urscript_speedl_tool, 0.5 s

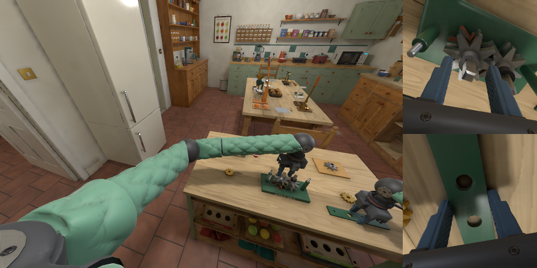R 717 685 293, 0 100 0, -29 0 -96, 44. L 427 586 456, 0 100 0, 99 0 -11, 41. Base. Camera 1500, 0 58 81, 100 1 0

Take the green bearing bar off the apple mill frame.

speedl(in_tool([0.000, 0.001, -0.002, 0.00, 0.00, 0.00]), a=5) # right
rq_move(177) # right
speedl(in_tool([0.001, 0.000, 0.029, 0.00, 0.00, 0.00]), a=5) # left
rq_move(160) # left
set_base([0.000, 0.000, 0.000])
